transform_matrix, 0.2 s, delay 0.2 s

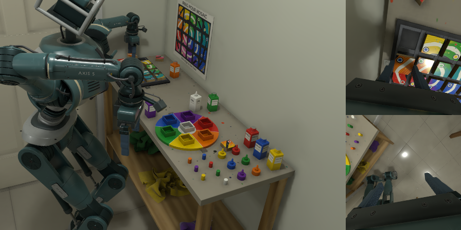R 361 -411 300, 0 0 -100, 0 -100 0, 110. L 82 721 64, -1 1 -100, 58 -82 -2, 47. Base. Camera 566 -1245 923, -9 84 -53, 99 15 7
right matrix: 1.000 0.000 0.000 0.361 0.000 -1.000 0.001 -0.411 0.000 -0.001 -1.000 0.300; gripper: 0.110
left matrix: 0.816 0.577 -0.014 0.082 0.578 -0.816 0.012 0.721 -0.005 -0.018 -1.000 0.064; gripper: 0.047
base: 0.000 0.000 0.000

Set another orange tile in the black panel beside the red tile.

right matrix: 1.000 0.000 0.000 0.361 0.000 -1.000 0.000 -0.411 0.000 0.000 -1.000 0.301
left matrix: 0.819 0.573 0.000 0.082 0.573 -0.819 0.021 0.721 0.012 -0.017 -1.000 0.061; gripper: 0.039
